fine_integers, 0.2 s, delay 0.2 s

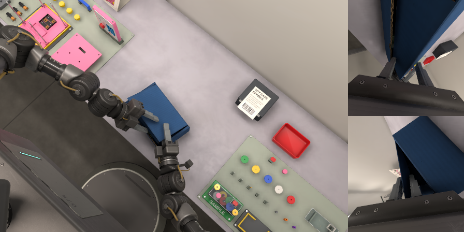R 429 -17 107, 67 71 -23, -39 7 -92, 20. L 405 35 114, 31 -64 -70, 84 -16 51, 53. Base. Camera 262 -212 1222, 20 17 -97, 64 -77 -1
42942,-1723,10684,-15467,9460,-2913,1981,40467,3490,11418,19374,13405,-1576,5261,0,0,0

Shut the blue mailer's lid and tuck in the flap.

40582,-6265,12252,-15445,9458,-2896,1966,40502,3531,11305,19391,13420,-1557,5198,2,0,-3
